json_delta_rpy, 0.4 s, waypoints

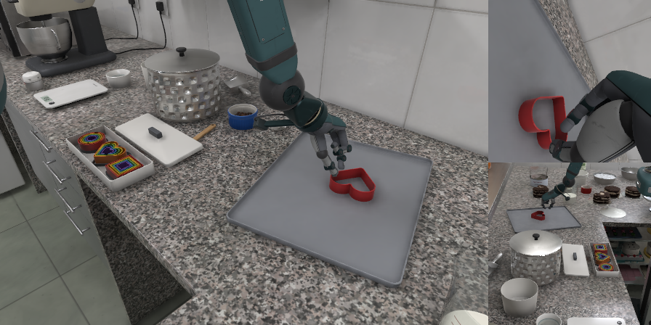R 664 -112 82, 13 -36 -92, 96 29 2, 5, tips 16 31 123, 16 59 124, 7 44 69. Base. Camera 190 -519 498, 43 71 -56, 84 -53 -3

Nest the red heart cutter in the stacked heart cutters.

{"arm": {"position": {"x": 29.9, "y": -37.2, "z": -28.2}, "rotation": {"roll": -16.2, "pitch": -3.7, "yaw": 12.3}, "thumb": {"thumb_x": -0.1, "thumb_y": 0.1, "thumb_z": 0.0}, "index": {"index_x": -0.4, "index_y": 0.1, "index_z": -0.1}, "middle": {"middle_x": -0.1, "middle_y": -0.1, "middle_z": -0.2}}}
